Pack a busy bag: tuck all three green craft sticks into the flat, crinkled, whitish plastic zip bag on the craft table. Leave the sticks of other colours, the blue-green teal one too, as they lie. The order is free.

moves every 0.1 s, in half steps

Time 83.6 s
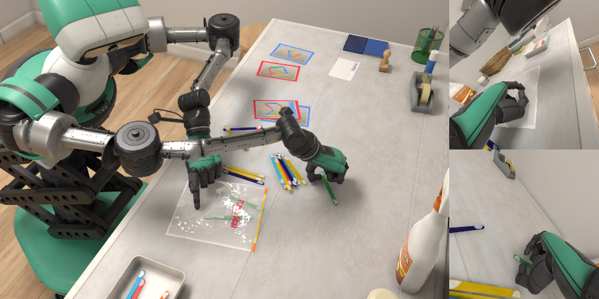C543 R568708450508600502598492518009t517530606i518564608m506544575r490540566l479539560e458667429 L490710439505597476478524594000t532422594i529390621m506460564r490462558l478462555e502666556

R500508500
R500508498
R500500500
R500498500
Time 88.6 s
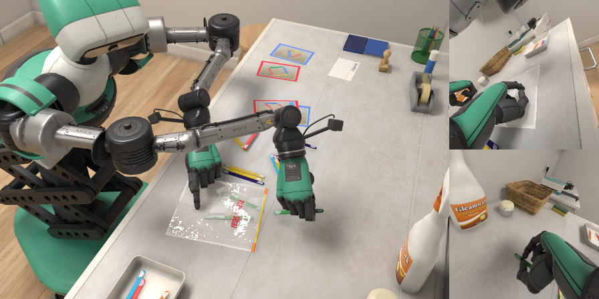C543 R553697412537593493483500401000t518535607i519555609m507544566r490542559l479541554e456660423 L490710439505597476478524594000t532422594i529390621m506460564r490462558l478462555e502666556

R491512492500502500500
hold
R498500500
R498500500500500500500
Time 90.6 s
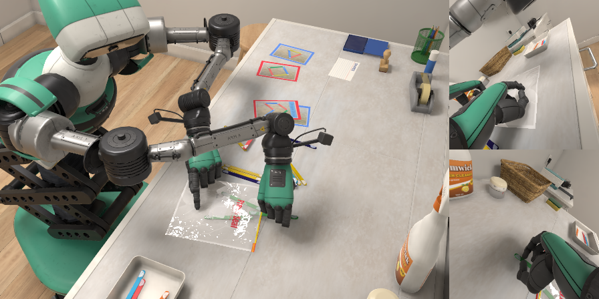C543 R539704415518598499484502401000t518535607i519555609m507544566r490542559l479541554e453661417 L490710439505597476478524594000t532422594i529390621m506460564r490462558l478462555e502666556

R468494507
R470496507
R472502509501500504500
R472506507503500509500
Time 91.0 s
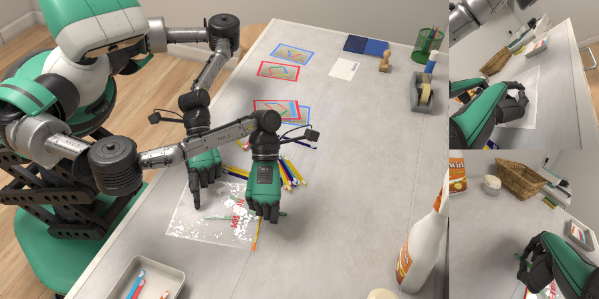C543 R533704416518598499484501401000t518535607i519555609m507544566r490542559l479541554e449661410 L490710439505597476478524594000t532422594i529390621m506460564r490462558l478462555e502666556

R479510506504500515500
R483514503505500517500
R491516505503500519500
R496516501499500518500
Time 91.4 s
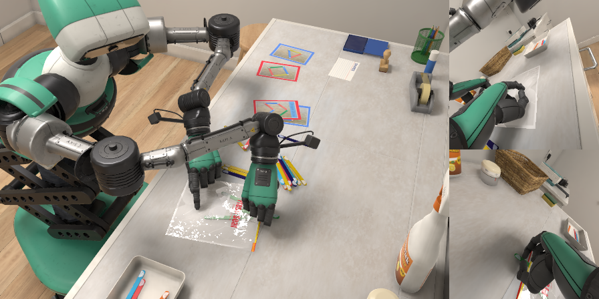C543 R529707417506600501484502401000t518535607i519555609m507544566r490542559l479541554e450662411 L490710439505597476478524594000t532422594i529390621m506460564r490462558l478462555e502666556

R498512502498500514500
R498508500498500510500
hold
hold
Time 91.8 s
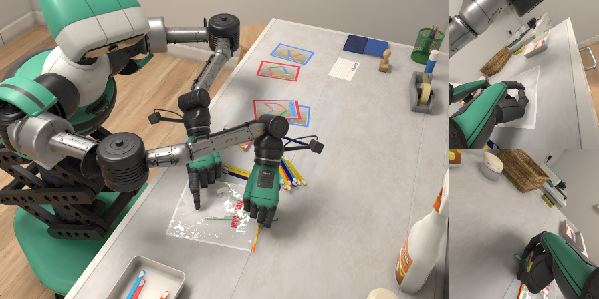C543 R529709417500600500484500401000t518535607i519555609m507544566r490542559l479541554e452663414 L490710439505597476478524594000t532422594i529390621m506460564r490462558l478462555e502666556

hold
hold
Rt499501499i500498498
R500498500t500499500i500499500
R500496500i500501500
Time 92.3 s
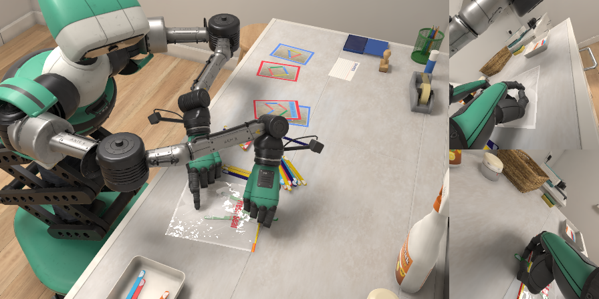C543 R529709417500600500484500401000t517535607i519555609m507544566r490542559l479541554e452663414 L490710439505597476478524594000t532422594i529390621m506460564r490462558l478462555e502666556

R500494500t500498500i500502500
R500494502t500497500i500503500
R500492502t500494500i499509500m500500503r500500502l500500502e498488502
R502488500t499489500i498513499m500500505r500499505l500500503 Li499502501
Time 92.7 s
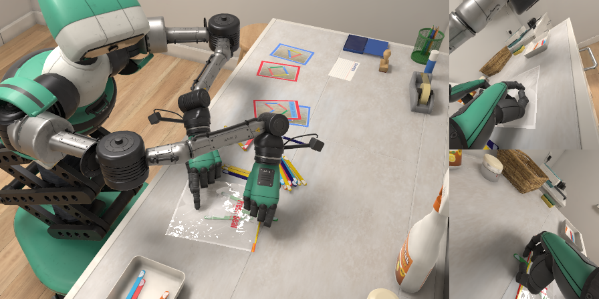C543 R529707417500600500484500401007t517530606i518561609m507544568r490542560l479541555e452662415 L490710439505597476478524594000t532422594i529390621m506460564r490462558l478462555e502666556

R504484499500496500500t499492500m500500506
R506486499505472505500t500496500m500500505r500498503
R509486495509446508500r500500502l500500502
R509488495510432510500r500500502
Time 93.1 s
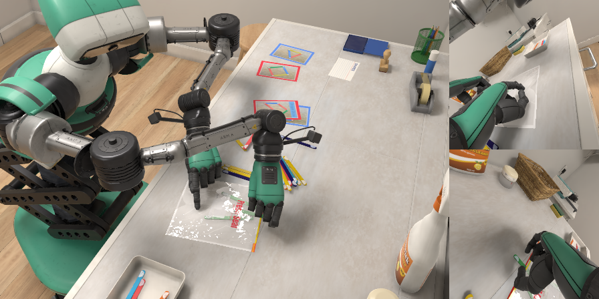C543 R530704417496600503509503401018t517524607i517569608m507543574r490540565l478541558e450660412 L490710439505597476478524594000t532422594i528390621m506460564r490462558l478462555e502666556

R509492495510428512500 Li500503501
R509494497510426512500l500499501e476490463
R511496498512426512500
R509496497512426510500
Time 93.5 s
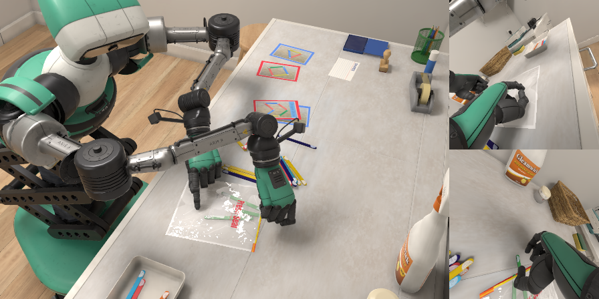C543 R532703417484599505558514420018t517524607i517569608m506544574r490541566l478540559e445658404 L490710439505597476478524594000t532422594i529390621m506460564r490462558l478462555e502666556

R509500497512426510500l501499501
R507502497510430510500
R507502497510436510500
R506502499508446510500
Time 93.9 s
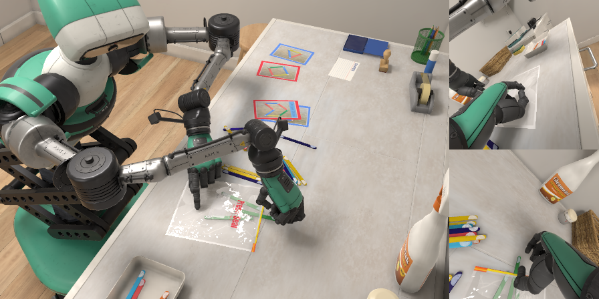C543 R533703416474597502587524457018t517524607i517569608m506544574r490541566l479539560e442661400 L490710439505597476478524594000t532422594i529390621m506460564r490462558l478462555e502666556

R504504499507454507500
R502504500504472503500
R500500500502490500500
R500498500
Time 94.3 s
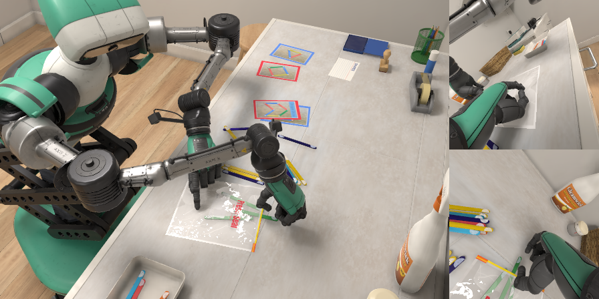C543 R533704416472596500592527473018t517524607i517569608m506544574r490541566l479539560e442662400 L490710439505597476478524594000t532422594i529390621m506460564r490462558l478462555e502666556

hold
Rt495499505
Rt490495510
Rt489488509
Rt491479506
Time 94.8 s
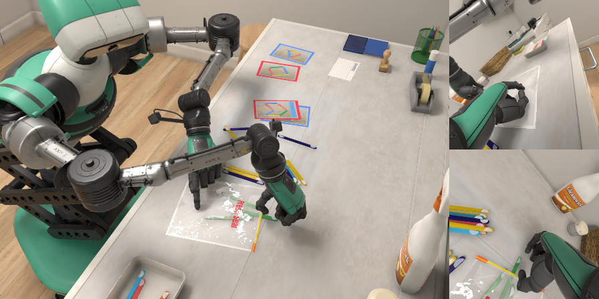C543 R533704416472596500592527473023t509519615i517569608m506544574r490541566l479539560e442662400 L490710439505597476478524594000t532422594i529390621m506460564r490462558l478462555e502666556

Rt494476503
Rt495477501
Rt496480499
Rt497485498
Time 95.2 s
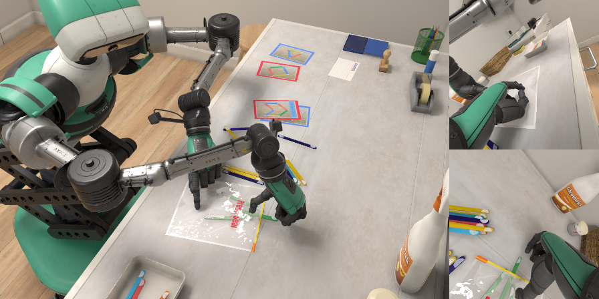C543 R533704416472596500592527473052t501490618i517569608m506544574r490541566l479539560e442662400 L490710439505597476478524594000t532422594i529390621m506460564r490462558l478462555e502666556

Rt498489498
Rt499491498
Rt499492497
Rt499492496
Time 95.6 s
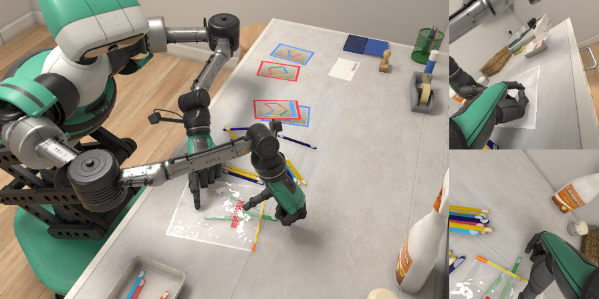C543 R533704416472596500592527473066t499475615i517569608m506544574r490541566l479539560e442662400 L490710439505597476478524594000t532422594i529390621m506460564r490462558l478462555e502666556

hold
R500500500
R498504500499500496500e495496493 Li500503500
R496508499497500493500e486498485
R496510499497500493500
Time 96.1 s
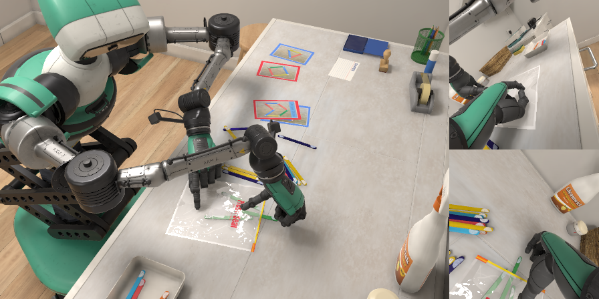C543 R533705416474597499593525473069t499473613i517569608m506544574r490541566l479539560e441662399 L490710439505597476478524594000t532422594i529391621m506460564r490462558l478462555e502666556

R498510500
R500508500 Li500505501
R500508502 Li500502501
R500508502
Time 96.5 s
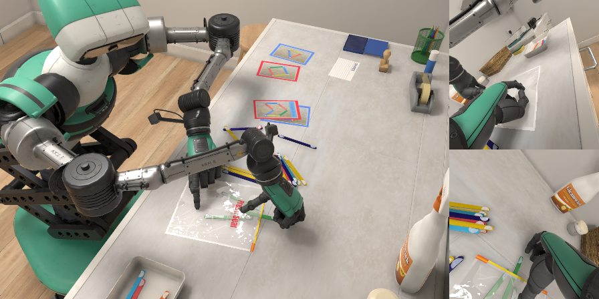C543 R533707416476597499593523473069t499473613i517569608m506544574r490541566l479539560e441663398 L490710439505597476478524594000t532422594i529391621m506460564r490462558l478462555e502666556

R500506500 Li500502502
R500506500 Li500502502
R500506500
R500506500
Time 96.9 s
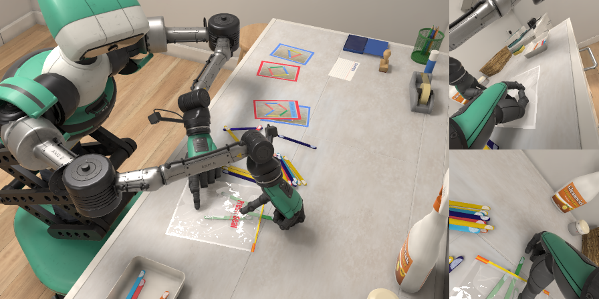C543 R533708416476597499593523473069t499473613i517569607m506544574r490541566l479539560e440663398 L490710439505597476478524594000t532422594i529391622m506460564r490462558l478462555e502666556

R500498500
Li500502501
Li500502500
Li499501500
hold
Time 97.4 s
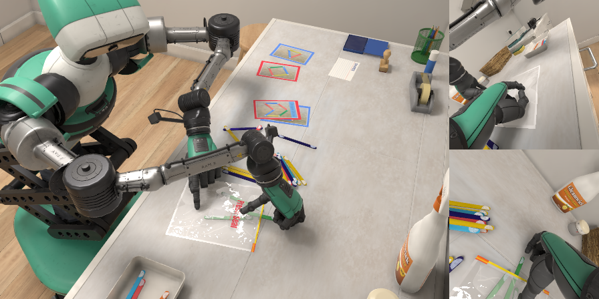C543 R533708416476597499593523473069t499473613i517569607m506544574r490541566l479539560e441663398 L490710439505597476478524594000t532422594i529390621m506460564r490462558l478462555e502666556

Li499502501
R494500501
R487500504502500500500 Li500503501
R481500505
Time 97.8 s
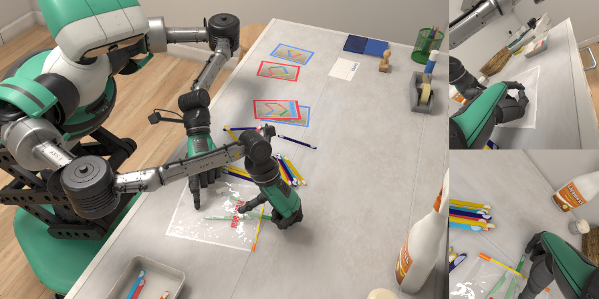C543 R532708417476597500593523473069t499473613i517569607m506544574r490541566l479539560e440663397 L490710439505597476478524594000t532422594i529390621m506460564r490462558l478462555e502666556

R481500505
R483500505
R485500504
R486500502
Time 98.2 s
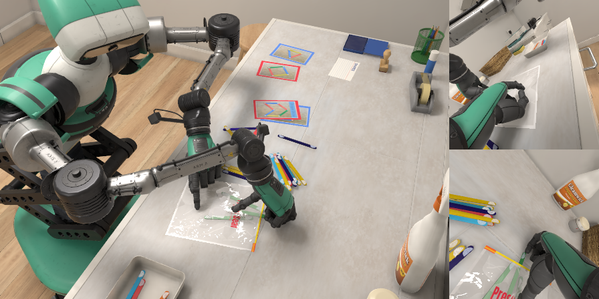C543 R528708417476597500593523473069t499473613i517569607m506544574r490541566l479539560e437663395 L490710439505597476478524594000t532422594i529390621m506460564r490462558l478462555e502666556

R487500502
R489500502
Li499503501
hold
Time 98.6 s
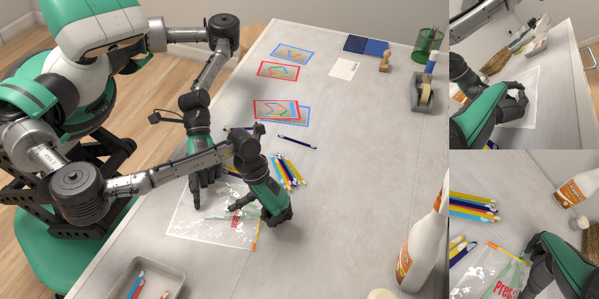C543 R526708418476597500593523473069t499473613i517569607m506544574r490541566l479539560e436664393 L490710439505597476478524594000t532422594i529390621m506460564r490462558l478462555e502666556

hold
hold
R507500505500486498500
R513500508500474498500
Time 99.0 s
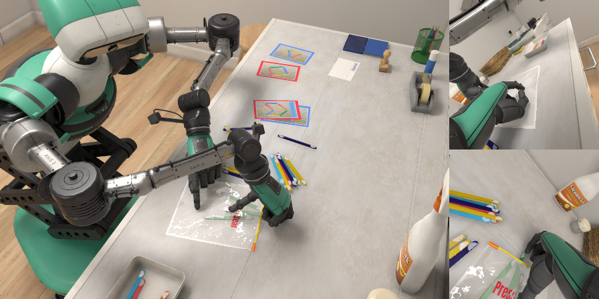C543 R527708418476597498595523479069t499473613i517569607m506544574r490541566l479539560e436664393 L490710439505597476478524594000t532422594i528390621m506460564r490462558l478462555e502666556

R509500506500480500500
R499500504
R489500502
R482500501
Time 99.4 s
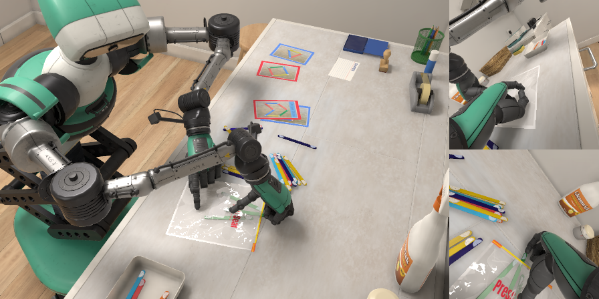C543 R527708419476597497596523484069t499473613i517569607m506544574r490541566l479539560e436664393 L490710439505597476478524594000t532422594i528390621m506460564r490462558l478462555e502666556

R480500501
R484500501 Li500503501
R486500502
R486500502
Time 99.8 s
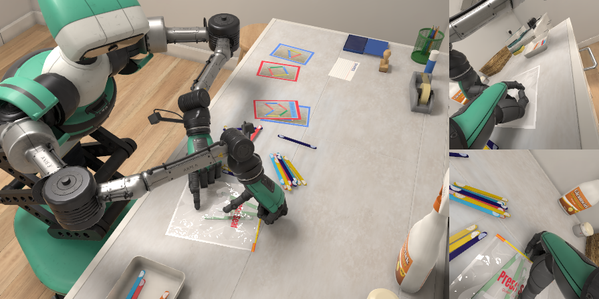C543 R523708419476597497596523484069t499473613i517569607m506544574r490541566l479539560e433665391 L490710439505597476478524594000t532422594i529390621m506460564r490462558l478462555e502666556

R490500500
hold
hold
R518500489 Li500503502
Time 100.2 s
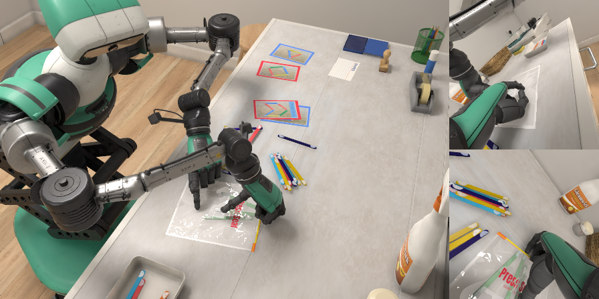C543 R523708419476597497596523484069t499473613i517569607m506544574r490541566l479539560e432665390 L490710439505597476478524594000t532422594i529390621m506460564r490462558l478462555e502666556

R534500478e519494518
R529500483
R514500492 Li500502501
Li500503501
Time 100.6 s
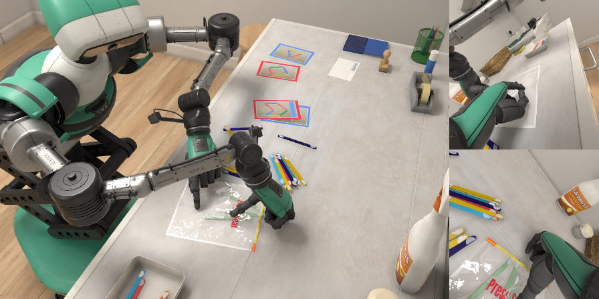C543 R528708416476597497596523484069t499473613i517569607m506544574r490541566l479539560e435664393 L490710439505597476478525594000t532422594i529390622m506460564r490462558l478462555e502665556

hold
Li499504501
hold
R500500502 Li499503500
R490500508 Li500502500
R481500515
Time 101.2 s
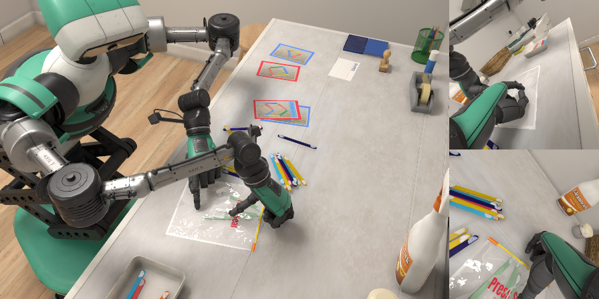C543 R526708417476597497596523484069t499473613i517569607m506544574r490541566l479539560e435664393 L490710439505597476478524594000t532422594i529390621m506460564r490462558l478462555e502665556

R478500512 Li500503501
R478502508
R483502505 Li500503501
R485502504
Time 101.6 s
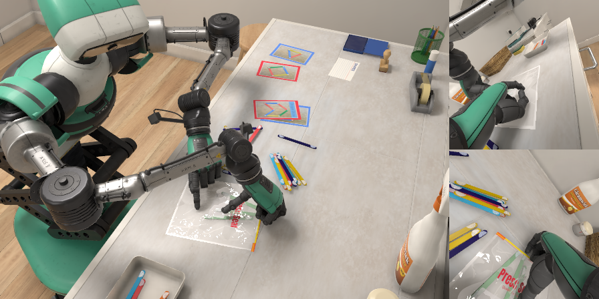C543 R522708419477597497596523484069t499473613i517569607m506544574r490541566l479539560e432664390 L490710439505597476478524594000t532422594i529390621m506460564r490462558l478462555e502665556

R487502502
R490502500
R494502501
hold
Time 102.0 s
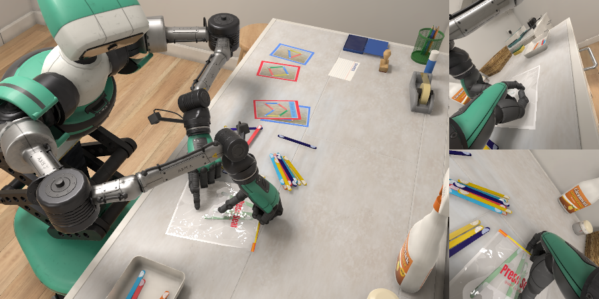C543 R521708419477597497596523484069t499473613i517570607m506544574r490541566l479539560e431664389 L490710439505597476478524594000t532422594i529390621m506460564r490462558l478462555e502665556

R498502500
L500502500i499503502
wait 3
Li500502501
R498500502 Li500502500
R494498501 L500502500i500501500
R490498500
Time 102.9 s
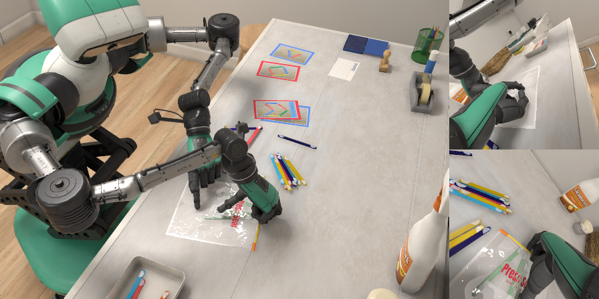C543 R520708419476597497596523484069t499473613i517570607m506544574r490541566l479539560e430665389 L490710439505597476478525594000t532422594i529390621m506460564r490462558l478462555e502666556

R487498502 Li500503501
R489498502
R489498502
R489498502
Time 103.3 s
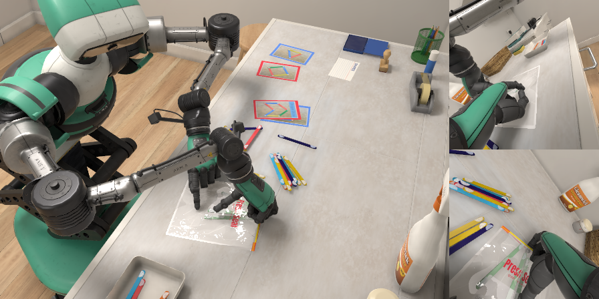C543 R518708420476597497596523484069t499473613i517570607m506544574r490541566l479539560e429665388 L490710439505597476478524594000t532422594i529390621m506460564r490462558l478462555e502665556

hold
R500496502500504500500
R507494505500512500500
R512492510500516500500
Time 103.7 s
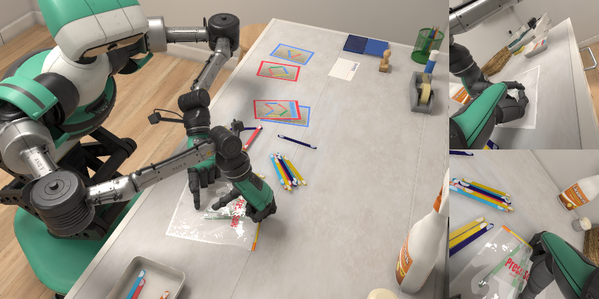C543 R518707420476597498595523481069t499473613i517570608m506544574r490541566l479539560e429664388 L490710439505597476478524594000t532422594i529390621m506460564r490462558l478462555e502665556

R516494513500516500500
R518498511500512500500e520490516
R521500510
R519502505
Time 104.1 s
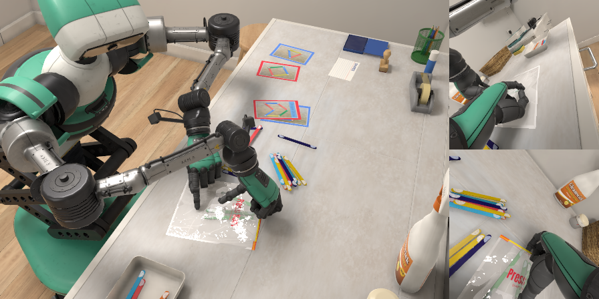C543 R521706423476597500593523473069t499472613i517570608m506544574r490541566l479539560e433663391 L490710439505597476478524594000t532422594i529390621m506460564r490462558l478462555e502665556

R516506501
R513508498 Li499503501
R507506497
R502504500
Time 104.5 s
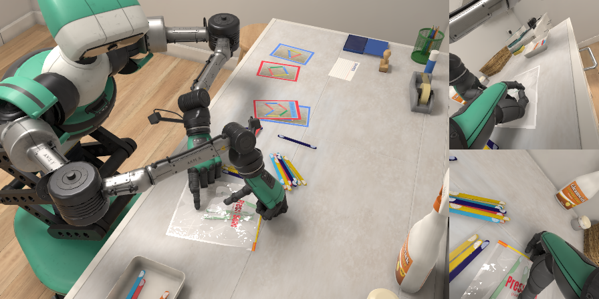C543 R524708423476597500593523473069t499472613i517570607m506544574r490541566l479539560e435663393 L490710439505597476478524594000t532422594i529390621m506460564r490462558l478462555e502665556

hold
hold
R497502504
R495502505
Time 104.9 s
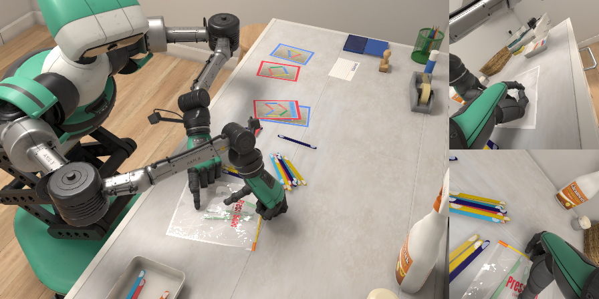C543 R524708423476597500593523473069t499472613i517569607m506544574r490541566l479539560e435663393 L490710439505597476478524594000t532422594i528390621m506460564r490462558l478462555e502665556

R493502505 Li500502501
R491502505
R491502505
R491502503
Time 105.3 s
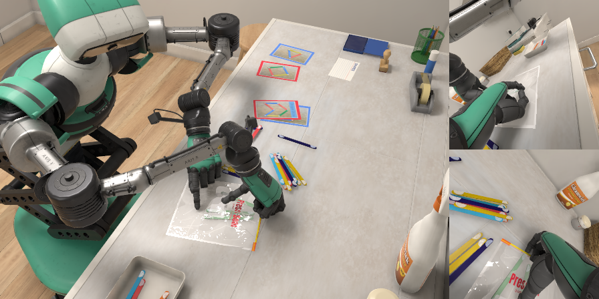C543 R522708424476597500594523473069t499472613i517570607m506544574r490541566l479539560e434664392 L490710439505597476478524594000t532422594i529390621m506460564r490462558l478462555e502665556

R494502501
R496502501
Li500503501
hold
R498502500
hold
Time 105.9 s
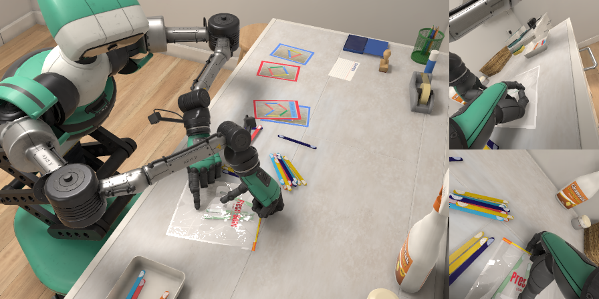C543 R522708424476597500594523473069t499472613i517570607m506544574r490541566l479539560e434664392 L490710439505597476478524594000t532422594i529390621m506460564r490462558l478462555e502665556

hold
R494500501
R489498502
R489498504
R489498504
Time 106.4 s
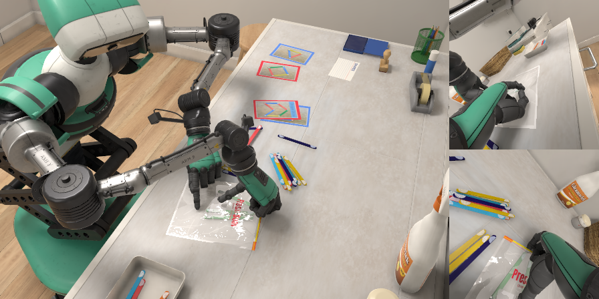C543 R520708425476597500593523473069t499472613i517570607m506544574r490541566l479539560e433664391 L490710439505597476478524594000t532422594i529390621m506460564r490462558l478462555e502666556

R489498504
R489498504
R493498503
hold
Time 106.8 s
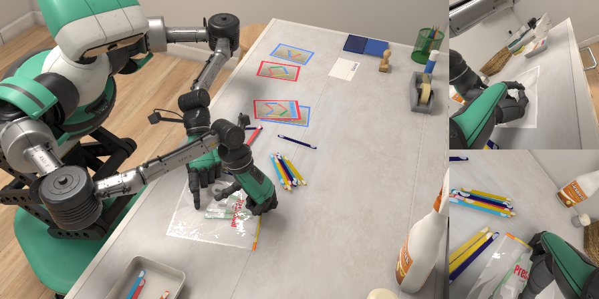C543 R518708425476597500593523473069t499472613i517570608m506544574r490541566l479539560e432664390 L490710439505597476478524594000t532422594i529390621m506460564r490462558l478462555e502665556

R513500496
R530498491
R538498490
R536496492
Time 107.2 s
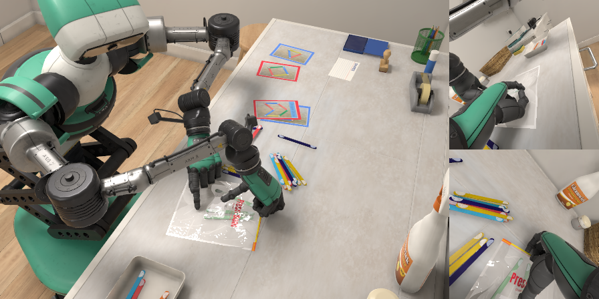C543 R523707424476597500593523473069t499472613i517570608m506544574r490541566l479539560e435664393 L490710439505597476478524594000t532422594i529390621m506460564r490462558l478462555e502665556

R523496494
R513496496
hold
hold
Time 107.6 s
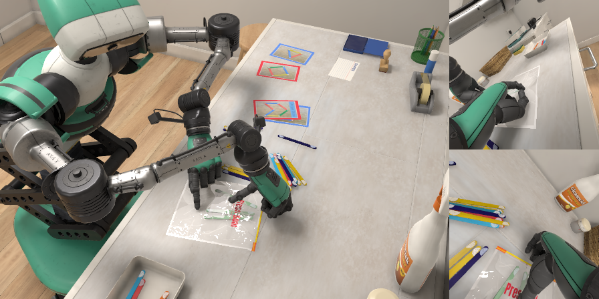C543 R527707423476597500593523473069t499472613i517570608m506544574r490541566l479539560e437664395 L490710439505597476478524594000t532422594i529390621m506460564r490462558l478462555e502665556

hold
R498476498e500484500 L500482502
R501452496e500474502 L501462504
R502434490e503470507 L504444511i499500500
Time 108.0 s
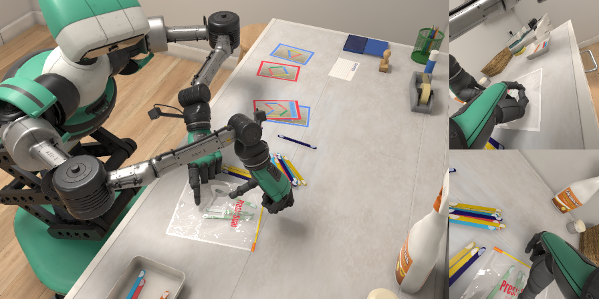C543 R527701423476597500593523473069t499472613i517570608m506544574r490541566l479539560e437661395 L490705439505597477478524594000t532422594i529393622m506460564r490462558l478462555e502664556

R503430484e505470509 L507440519i500498499
R504434478 L511440530
R506444475 L514446537
R507454473 L516454537
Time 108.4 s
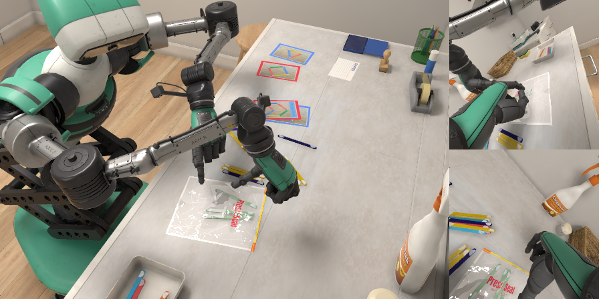C543 R528688418476597500593523473069t499472613i517570608m506544574r490541566l479539560e438655397 L493693446505597476478524594000t532422594i529391621m506460564r490462558l478462555e500658563

R506466475 L516462537
R503480484 L515472533
L511480528
L506488515
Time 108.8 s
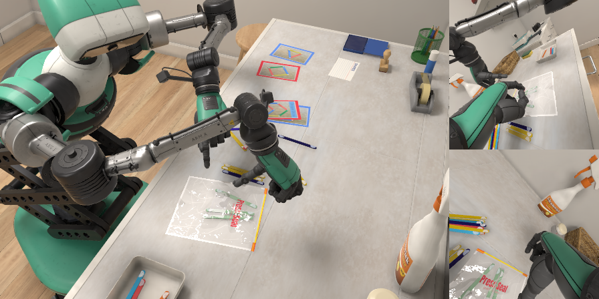C543 R529684415476597500593523473069t499472613i517570608m506544574r490541566l479539560e438654398 L495688452505597476478524594000t532422594i529391621m506460564r490462558l478462555e499657570

L501494506
hold
hold
hold
